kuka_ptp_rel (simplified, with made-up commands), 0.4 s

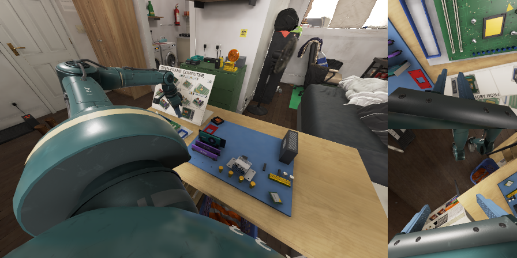R joints 113 67 -81 123 -65 109 -119, 328 -269 295, 1 1 -100, 0 100 1, 110. L joints 55 103 -70 88 103 -65 -23, 331 626 100, 21 -2 -98, 11 99 0, 26. Torso joints 379. Base. Head 57 40. Camera 75 71 497, 42 64 -64, 84 -54 0

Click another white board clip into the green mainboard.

L: PTP_REL {A1 -0.15, A2 -5.73, A3 7.22, A4 11.41, A5 -7.24, A6 -7.23, A7 9.18}
